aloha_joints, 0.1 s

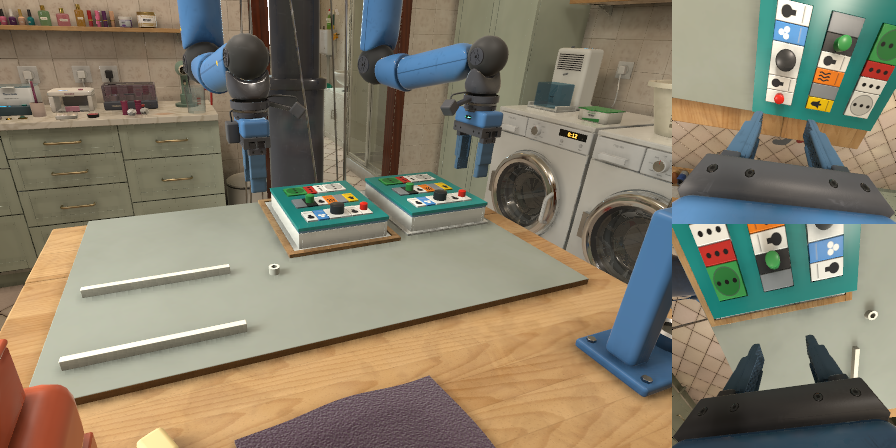R joints -20 -8 111 1 -102 98, 365 -107 119, 0 1 -100, 98 21 0, 60. L joints 29 -12 115 0 -103 73, 327 351 124, 1 0 -100, -98 -21 -1, 58. Torso joints 830. Base. Camera 1164 -70 386, -90 14 -41, 14 99 2
[0.506, -0.206, 2.004, 0.005, -1.790, 1.282, 0.61, -0.357, -0.142, 1.931, 0.010, -1.785, 1.717, 0.64, 0.830, 0.000, 0.000, 0.000]

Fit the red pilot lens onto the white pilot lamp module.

[0.505, -0.206, 2.002, 0.005, -1.789, 1.283, 0.61, -0.214, -0.196, 1.980, 0.001, -1.783, 1.572, 0.64, 0.830, 0.000, 0.000, 0.000]
